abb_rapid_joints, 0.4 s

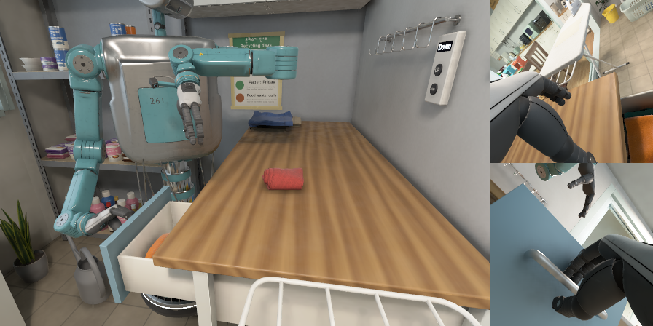R joints -2 9 6 69 126 -72 -126, 395 -157 739, 55 71 -44, 27 35 90, 30, tips 15 24 124, 21 68 125, 4 69 125. L joints 95 18 -89 126 44 -104 102, 433 16 1001, 14 0 -99, -99 0 -14, 96, tips 15 12 123, 21 -106 124, 4 -106 125. Torso joints 291. Base. Camera 1058 -77 1163, -87 33 -36, 36 93 -2
T_ROB_R: MoveAbsJ [-1.9,9.4,6.2,69.0,125.9,-72.2,-125.9], vmax, fine, tool0;
T_ROB_R: g_MoveTo 29.7;
T_ROB_R: Set_thumb [15.3,23.9,124.3];
T_ROB_R: Set_index [21.3,67.6,125.0];
T_ROB_R: Set_middle [4.4,69.5,125.3];
T_ROB_L: MoveAbsJ [95.0,17.7,-89.5,126.5,44.0,-104.0,102.5], vmax, fine, tool0;
T_ROB_L: g_MoveTo 96.0;
T_ROB_L: Set_thumb [15.0,12.5,122.8];
T_ROB_L: Set_index [21.0,-106.1,124.1];
T_ROB_L: Set_middle [3.9,-106.0,125.3];
Set_torso [291.2];
Set_base [0.0,0.0,0.0];

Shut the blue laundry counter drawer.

T_ROB_R: MoveAbsJ [1.8,5.3,3.7,67.6,122.8,-68.2,-126.4], vmax, fine, tool0;
T_ROB_R: g_MoveTo 31.7;
T_ROB_R: Set_index [21.3,72.6,126.0];
T_ROB_R: Set_middle [4.4,69.4,125.3];
T_ROB_L: MoveAbsJ [95.0,17.7,-89.5,126.5,43.9,-103.9,102.5], vmax, fine, tool0;
T_ROB_L: Set_thumb [15.1,11.9,122.7];
T_ROB_L: Set_index [21.0,-106.1,124.2];
T_ROB_L: Set_middle [3.9,-106.2,125.3];
Set_base [-0.1,0.0,0.0];
